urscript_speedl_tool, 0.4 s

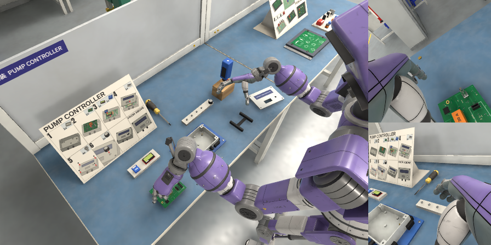R 207 845 764, -35 71 -61, -87 0 50, 96, tips 15 -25 115, 22 119 116, 4 119 117, -12 120 114. L -84 891 348, 2 100 5, 69 -5 73, 72, tips 15 12 123, 15 -106 124, 6 -44 74, -10 -40 66. Base. Camera 1006, -1 80 60, 100 2 0

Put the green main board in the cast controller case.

speedl(in_tool([0.001, 0.001, -0.001, 0.00, 0.00, 0.00]), a=5) # right
rq_move(0) # right
set_thumb([0.000, 0.000, 0.000]) # right
set_index([0.000, 0.000, 0.000]) # right
set_middle([0.000, 0.000, 0.000]) # right
set_ring([0.000, 0.000, 0.000]) # right
speedl(in_tool([0.040, 0.048, -0.022, 0.11, -0.04, 0.07]), a=5) # left
rq_move(64) # left
set_thumb([0.000, 0.000, 0.000]) # left
set_index([0.000, 0.000, 0.000]) # left
set_middle([0.000, 0.000, 0.000]) # left
set_ring([0.000, 0.000, 0.000]) # left
set_base([0.000, 0.000, 0.000])
